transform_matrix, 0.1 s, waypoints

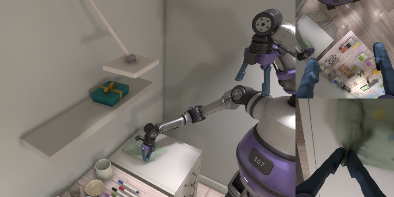R 516 -471 764, 17 -1 -98, -94 -29 -17, 2. L 307 -30 1434, 0 0 -100, 0 100 0, 100. Camera 931 444 1816, -37 -77 -52, -90 44 -2
right matrix: 0.286 -0.942 0.174 0.516 -0.956 -0.292 -0.006 -0.471 0.056 -0.165 -0.985 0.764; gripper: 0.002
left matrix: -1.000 0.000 0.000 0.307 0.000 1.000 -0.001 -0.030 0.000 -0.001 -1.000 1.434; gripper: 0.100

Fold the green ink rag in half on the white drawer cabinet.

right matrix: 0.288 -0.905 0.312 0.495 -0.957 -0.283 0.064 -0.477 0.031 -0.317 -0.948 0.782; gripper: 0.000
left matrix: -1.000 0.000 0.000 0.307 0.000 1.000 -0.001 -0.029 0.000 -0.001 -1.000 1.433
